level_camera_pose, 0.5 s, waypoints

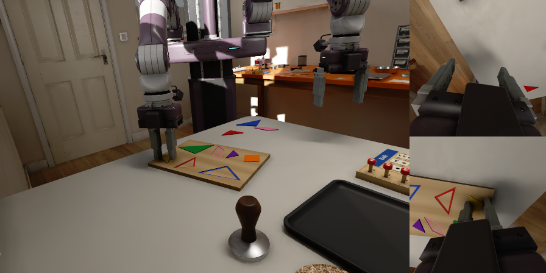R -118 253 572, -1 100 -3, -97 0 23, 28. L 332 165 639, 0 100 1, -100 0 -7, 94. Camera 277, -3 35 94, 100 8 0
R470563393499600497403500523028 L583541410500600501400500493094

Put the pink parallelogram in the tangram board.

R485558402498600498400498500039
